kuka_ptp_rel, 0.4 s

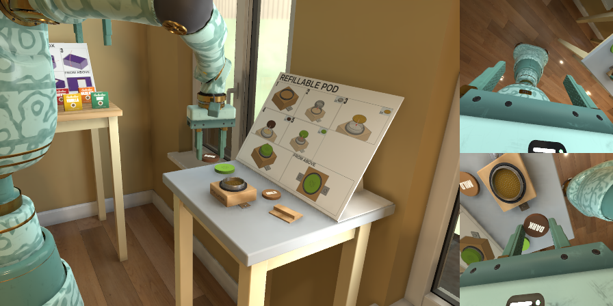R joints 86 91 -110 117 98 -76 0, 305 -453 90, -1 1 -100, -77 64 1, 46. L joints 121 13 -98 107 -95 98 -119, 348 -6 339, 0 0 -100, 0 -100 0, 110. Torso joints 403. Base. Camera -412 -922 403, 82 47 -34, 51 -86 3

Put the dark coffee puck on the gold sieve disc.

R: PTP_REL {A1 -1.86, A2 4.30, A3 0.96, A4 -9.53, A5 4.11, A6 3.44, A7 -16.17}
R: GRIP(42.3)
